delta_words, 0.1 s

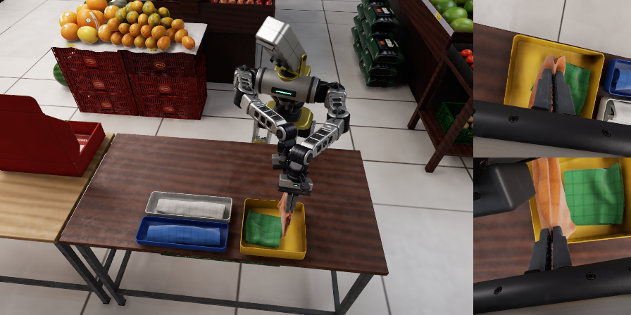R 198 945 764, 9 89 -44, -99 12 4, 5. L 189 943 651, -13 90 -41, -99 -8 13, 4. Base. Camera 1159, 0 72 69, 100 0 0

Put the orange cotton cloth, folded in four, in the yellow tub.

R right 7 down 5 near 4 tipright 1 open 2 L right 7 down 5 near 4 tipnear 1 tipright 1 close 4 B500500500
